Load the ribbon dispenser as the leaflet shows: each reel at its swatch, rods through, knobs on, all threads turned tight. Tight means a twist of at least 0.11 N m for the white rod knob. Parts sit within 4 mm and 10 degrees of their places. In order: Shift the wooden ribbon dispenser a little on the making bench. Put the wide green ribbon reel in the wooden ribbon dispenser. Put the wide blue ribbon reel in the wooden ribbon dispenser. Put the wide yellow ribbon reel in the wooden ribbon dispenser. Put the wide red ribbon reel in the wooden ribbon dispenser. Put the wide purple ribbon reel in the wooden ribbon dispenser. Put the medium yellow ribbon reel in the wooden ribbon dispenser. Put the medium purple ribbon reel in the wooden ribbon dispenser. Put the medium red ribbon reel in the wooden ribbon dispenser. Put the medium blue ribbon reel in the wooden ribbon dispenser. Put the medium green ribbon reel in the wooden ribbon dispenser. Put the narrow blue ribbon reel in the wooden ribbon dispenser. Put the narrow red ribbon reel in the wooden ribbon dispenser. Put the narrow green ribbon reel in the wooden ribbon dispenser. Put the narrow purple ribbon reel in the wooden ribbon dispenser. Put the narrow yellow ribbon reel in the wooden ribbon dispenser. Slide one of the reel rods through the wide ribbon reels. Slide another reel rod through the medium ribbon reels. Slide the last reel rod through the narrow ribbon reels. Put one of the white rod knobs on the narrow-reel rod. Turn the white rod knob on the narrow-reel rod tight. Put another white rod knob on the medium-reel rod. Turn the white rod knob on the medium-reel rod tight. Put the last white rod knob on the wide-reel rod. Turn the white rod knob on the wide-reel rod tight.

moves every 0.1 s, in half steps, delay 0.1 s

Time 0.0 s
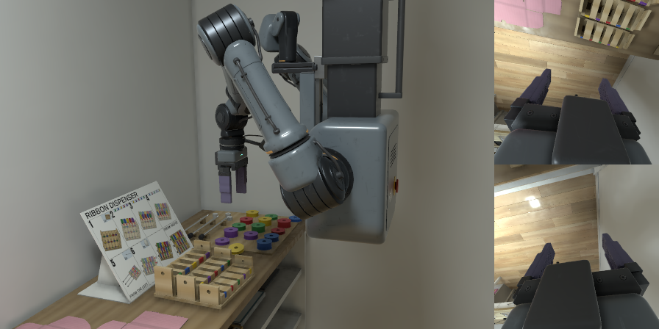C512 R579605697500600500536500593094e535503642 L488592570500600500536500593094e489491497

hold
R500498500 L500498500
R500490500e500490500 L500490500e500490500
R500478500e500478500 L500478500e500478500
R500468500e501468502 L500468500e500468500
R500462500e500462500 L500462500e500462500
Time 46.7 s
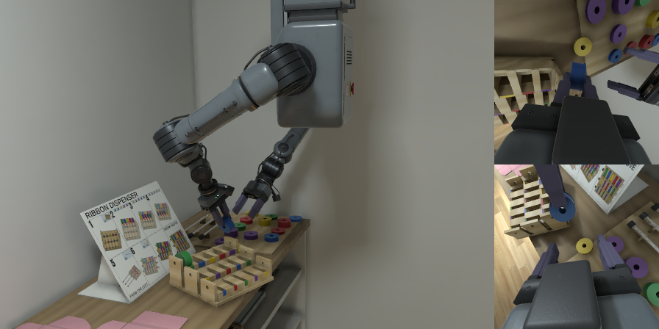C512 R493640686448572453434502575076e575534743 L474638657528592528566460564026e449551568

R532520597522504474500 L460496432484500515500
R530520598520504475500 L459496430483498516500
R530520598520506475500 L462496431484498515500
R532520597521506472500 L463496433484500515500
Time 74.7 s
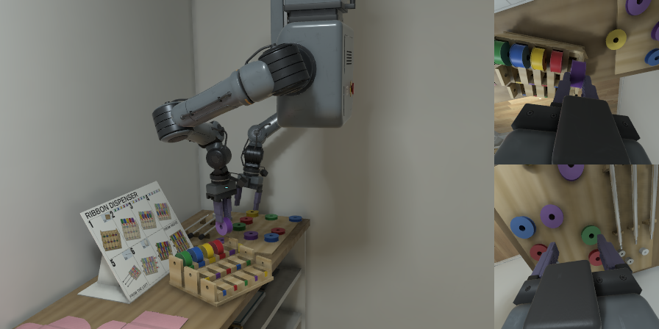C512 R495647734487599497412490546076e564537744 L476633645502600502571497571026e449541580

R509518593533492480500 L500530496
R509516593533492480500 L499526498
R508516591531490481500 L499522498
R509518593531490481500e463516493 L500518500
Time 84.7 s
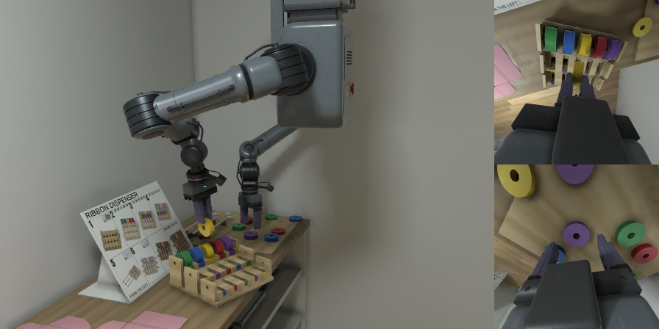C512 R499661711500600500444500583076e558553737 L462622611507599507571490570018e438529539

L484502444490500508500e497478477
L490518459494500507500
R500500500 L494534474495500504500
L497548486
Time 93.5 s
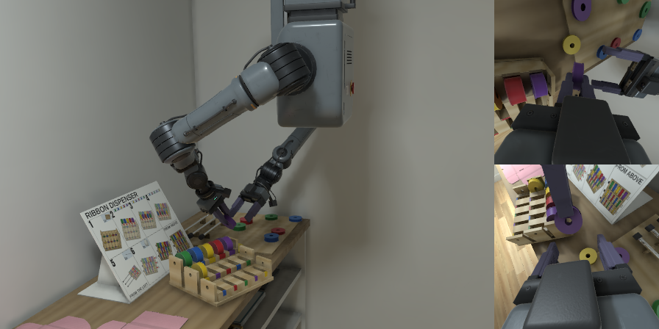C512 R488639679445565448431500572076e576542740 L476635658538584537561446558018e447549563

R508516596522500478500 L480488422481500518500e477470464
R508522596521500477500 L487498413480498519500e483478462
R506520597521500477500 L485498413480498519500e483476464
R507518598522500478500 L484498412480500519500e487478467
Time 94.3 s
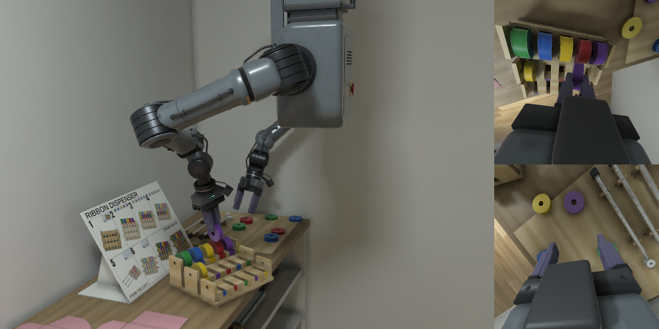C512 R492648722472592473431500572076e569536744 L469633621511599511570484570018e440539547

R506520597522500478500 L487508425483500516500
R508520596521500477500 L490520444486500512500
R506520597521500477500 L493532460490500508500
R508520596522500478500 L497546477496500506500
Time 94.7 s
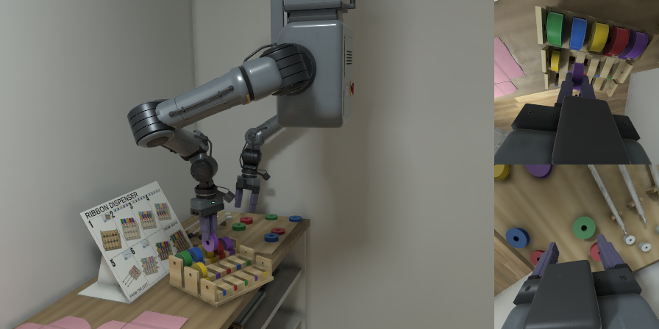C512 R493652743488599488431500573076e562541743 L466637608502600501571498570018e441539544

R506522590520500481500 L498554490
R505528567516500485500 L502546499498500501500
R504534542511500489500 L500532500e506512509
R501532519 L500518500e501504504
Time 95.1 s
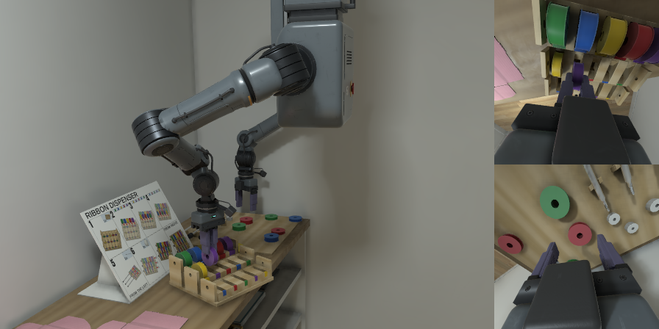C512 R494658758499600499431500573076e553546740 L466647607500600500571500571018e443544545

R498524505
R500514500
R500506500
hold
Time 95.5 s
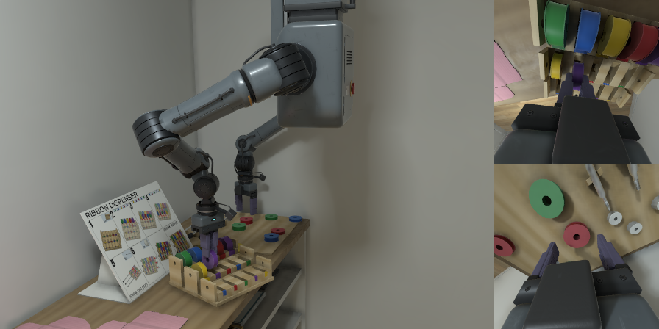C512 R494661759500600500431500572076e551549739 L466647607500600500571500571018e443544545

hold
hold
R500516500 L498506501
R500534500 L499512503
R499540498 L500520500
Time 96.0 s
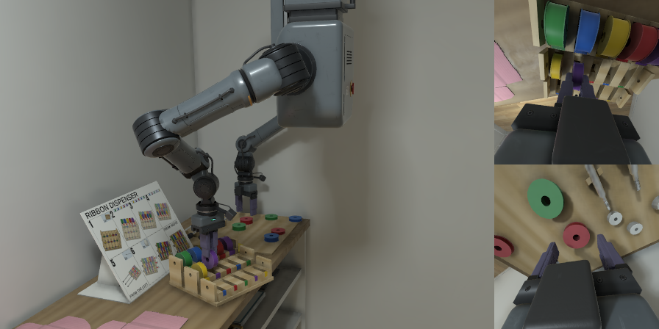C512 R494664759500600500431500573076e549551738 L466648607500600500571500571018e443545546

R500534500500500500460 L502526499
R500526500500500500460 L502526499
R500516500500500500460 L500520500
R498506501
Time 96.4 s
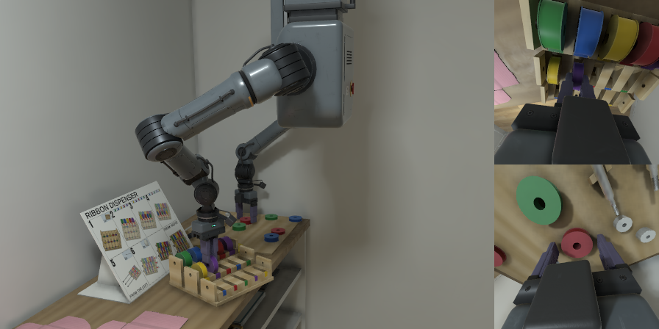C512 R494671759500600500431500573075e546554735 L466653607500600500571500571018e445548546

R500502500500500500460
R500500500500500500460 L500500500
R500500500500500500490
R500500500500500500490
R500500500500500500490
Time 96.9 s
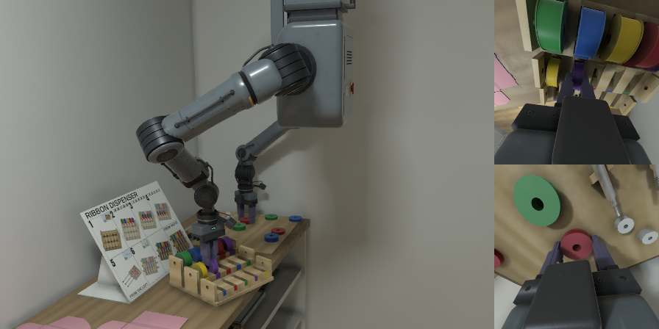C512 R494671759500600500431500573057e546554735 L466654607500600500571500571018e445548546

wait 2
R500474500498500501500 L500500500500500500510
R499446498497500503500e530462527 L500500500500500500508
R500430489490500513500e548446535
R497430467481500518500e559448528
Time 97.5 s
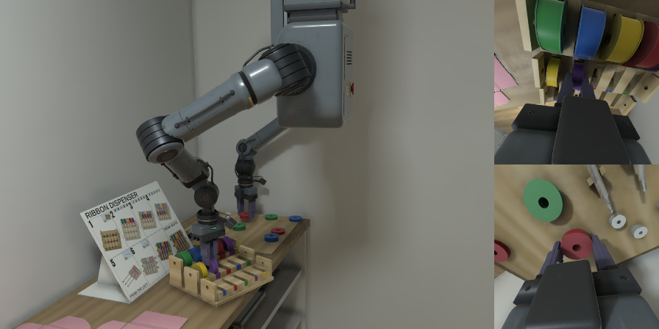C512 R494661758495600497431499573057e553547740 L466654607500600500571500571018e445548546

R494448436478500522500
R486472406477498522500
R487484391477498522500
R485484392477500524500 L500496500
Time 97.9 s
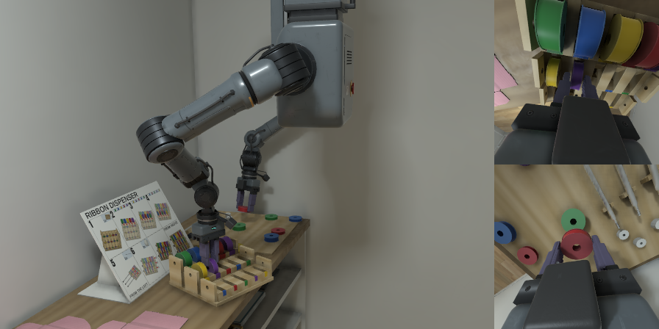C512 R492653740480596481431500572057e564541743 L466654607500600500571500571026e445548546

R486484394477500524500 L501480502
R487484393477500524500 L500462506502500499510
R485484392477500524500 L504454526507500495500e489476504
R485484392477500522500 L513454553511500489500
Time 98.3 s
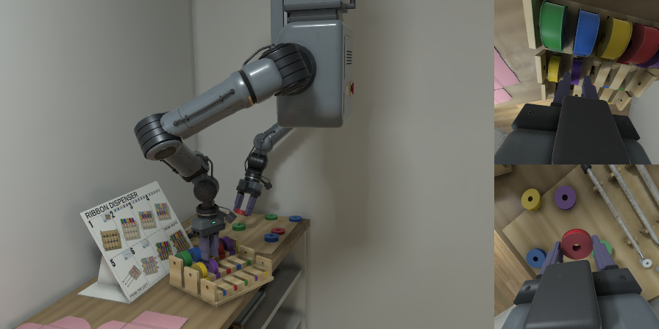C512 R489650716464587466431500572057e571539742 L467647609502600502571497571032e443545546

R486484394477500522500 L517462581515500483500
R487484393479500523500 L521472595518500480500
R487486393479500523500 L523474601520502479500
R487484393478500522500 L522474599520502481500e505504539
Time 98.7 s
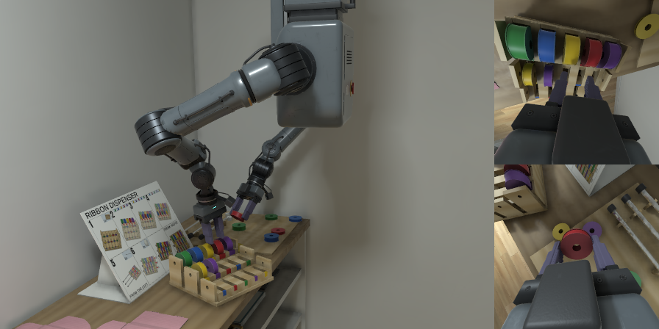C512 R486646693450573452431500572057e574544740 L471640629516598515570479569036e443545552

R487484393477500522500 L523476601520502481500e506504543
R487484397479500523500 L523476601520502479500e511510543
R489488418484500519500 L525476600520500479500e513512544
R491490441488500513500 L522474599520500481500
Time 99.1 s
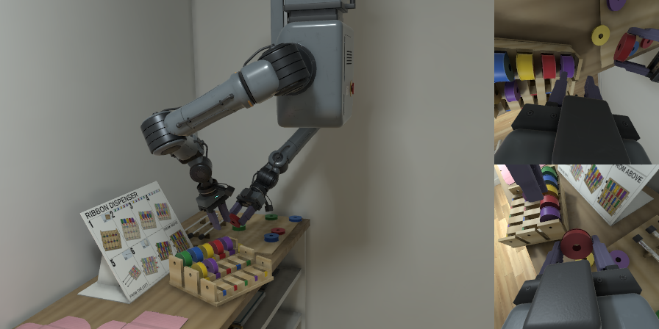C512 R483643671440556443431500572057e576552734 L476635651530591528565459563036e446547562

R497494471 L517480579516500485500
L511486556511500489500
R500500500 L507492527506500493500
L501498508
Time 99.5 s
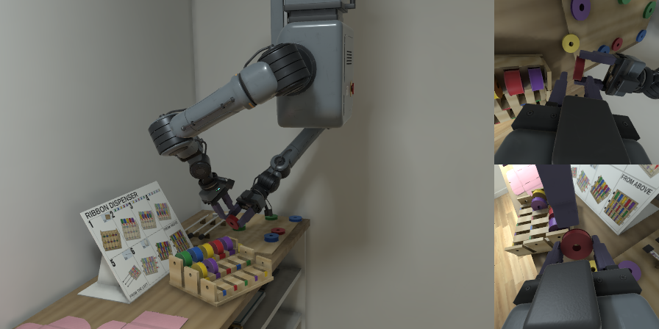C512 R483642668439553441431500572057e577554733 L479631664538585536561448559036e448548569

hold
hold
L507518506
L514534514
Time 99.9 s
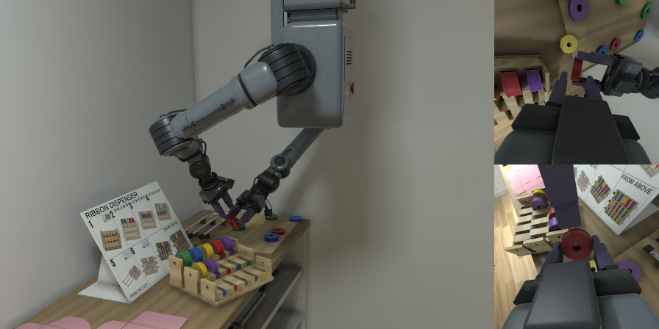C512 R482642667439553441431500572057e577554733 L479633664538585536561448559036e449549570

L517534515
L511524511
L504514505
hold
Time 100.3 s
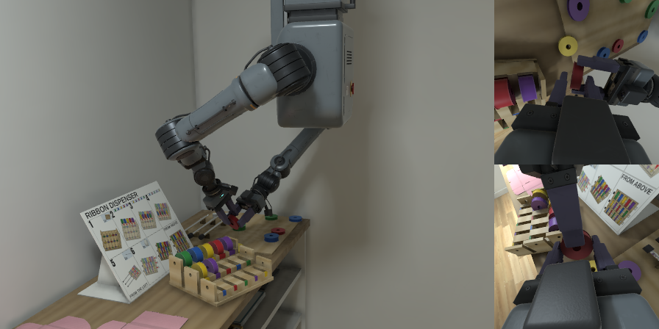C512 R483642667439553441431500572057e577554733 L482639667538585536561448559036e452552573

hold
L500500500500500500464
hold
hold
hold
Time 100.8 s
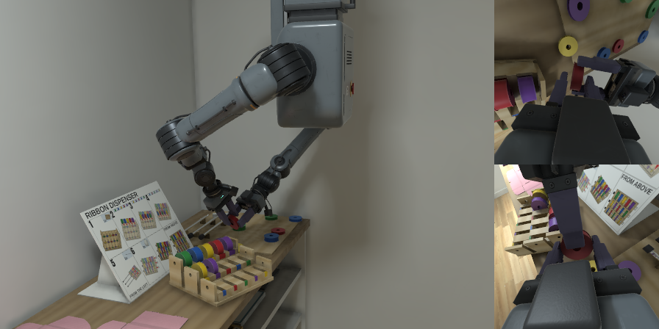C512 R483642667439553441431500572057e577554733 L482639667538585536561448559021e452552573

hold
hold
R500500500498500501519
hold
hold
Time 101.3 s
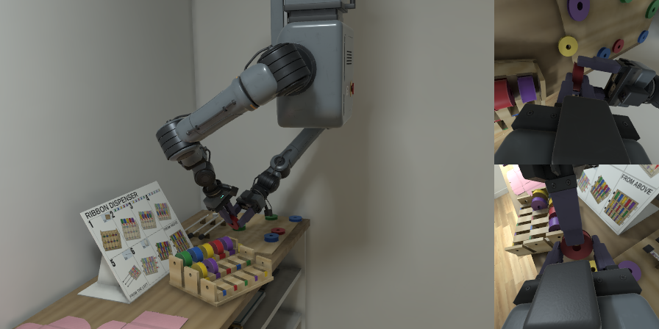C512 R483642667439552441431500572057e577554733 L482639667538585536561448559018e452552573

hold
hold
hold
R503500501502500499500 L499496498
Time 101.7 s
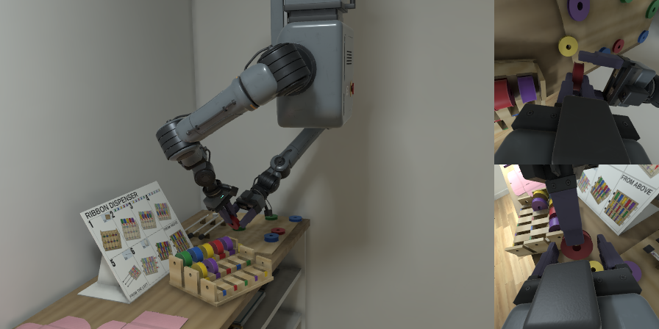C512 R483642667439552441431500572076e577554733 L482639667538585536561448559018e452552573

R510492509506500493500 L493486492497500503500
R520486518512500487500 L483476483494500507500
R530484533519500482500 L475466469490500513500
R542490541525500475500 L473466453484500515500e473458485
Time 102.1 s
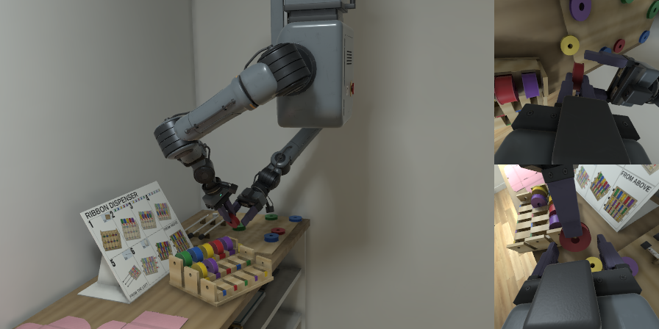C512 R486640670442560445431500572076e577547737 L480635664535588533563452561018e449549571

R546504546526500473500 L479480437483500516500
R545518549526500473500 L487496423483498516500
R546528546527500472500 L496508415483498516500
R546528546527500472500 L496510415483500517500
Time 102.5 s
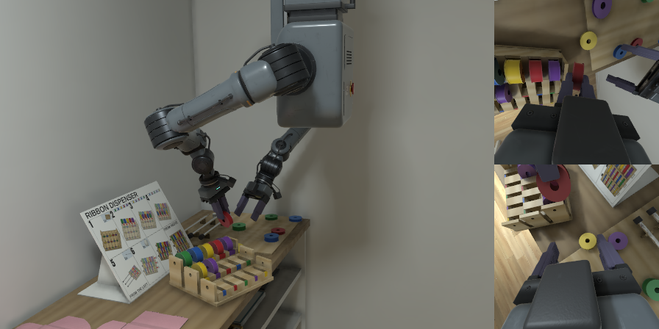C512 R496642681456580458431500572076e577539741 L476632649523595522567468566018e444544564

R547526548526500473500 L494510414483500517500e488488470
R547526548526500473500 L496512413484500515500e489486472
R547528548527500470500 L496512415484500515500
R547528548527500470500 L497512417483500517500
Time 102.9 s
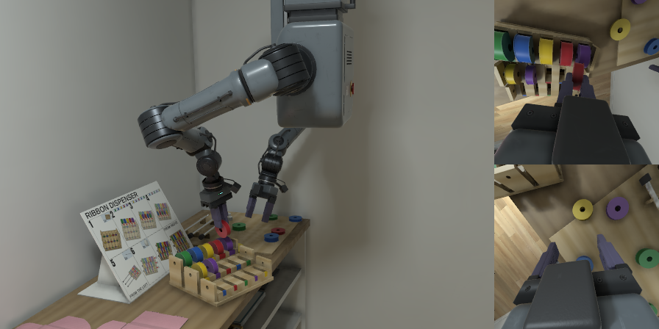C512 R506648691475594476431500572076e575539742 L475634631511599511570484569018e442541557

R547528548527500472500 L497518428484500515500
R546528546526500473500 L497526443487498512500
R537534535521500477500 L498538462
R525538525516500485500e483530490 L499548481497500503500
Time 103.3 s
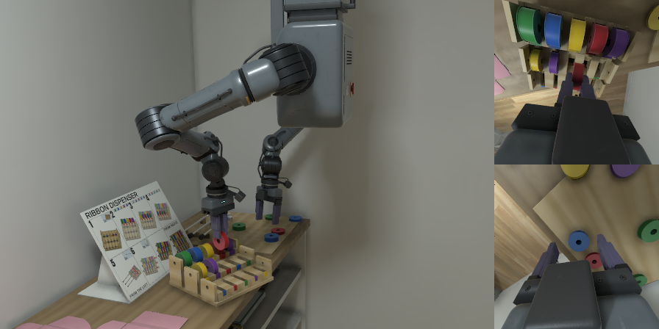C512 R516654702495600495431500572076e572544740 L474639616501600501570498571018e443543554

R513536510508500493500 L501542493
R504528505 L500530500
R502516499 L500516500
R501506497 L500506500
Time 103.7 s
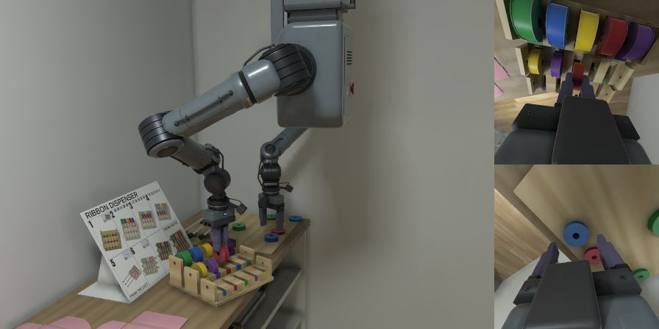C512 R519661704500600500431500572076e571548739 L474647615500600500571500571018e444547554

hold
hold
hold
R498518501 L501506502
R498534501 L499512503
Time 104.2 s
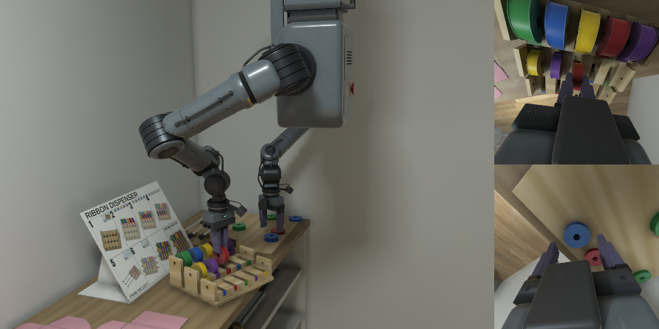C512 R519662704500600500431500572076e571549738 L474647615500600500571499571018e445548554

R499538498 L500520500
R499534498500500500460 L500526500e505506507
R500526500500500500460 L502526499
R500516500500500500460 L500520500
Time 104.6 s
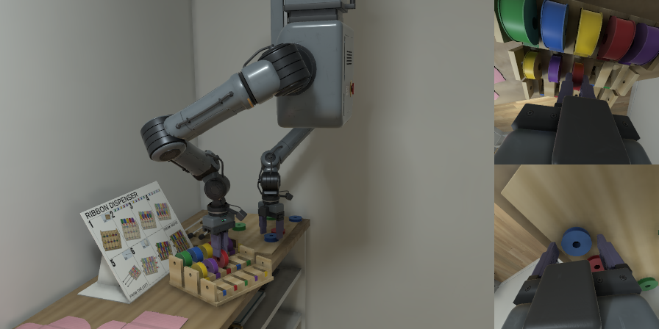C512 R518670704500600500431500572076e570553735 L474652615500600500571500571018e446549555

R500508500 L500510500
hold
R500500500500500500460
R500500500500500500490
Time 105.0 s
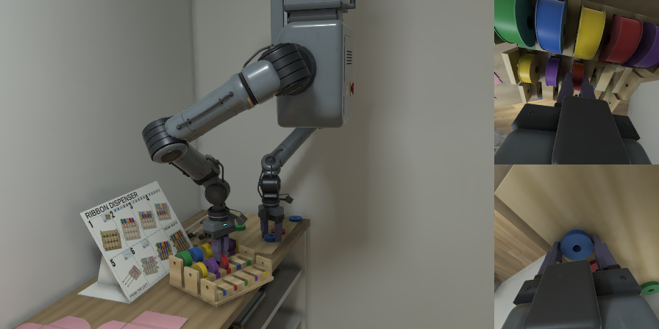C512 R518671704500600500431500572057e570554735 L474654615500600500571499571018e446550555

R500500500500500500490
R500500500500500500490
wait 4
R500476500498500501500 L500500500500500500510
R500454500495500504500 L500500500500500500508
R498440501488500513500
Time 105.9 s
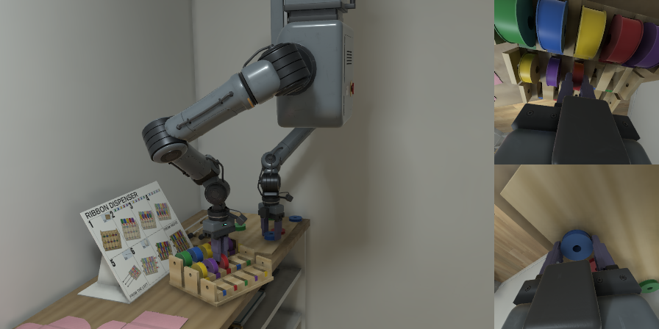C512 R518666704499600499431500572057e571550737 L474654615500600500571499571018e446550555

R493438492480500521500
R481448480475500525500
R464462465474500526500
R454472454476500527500
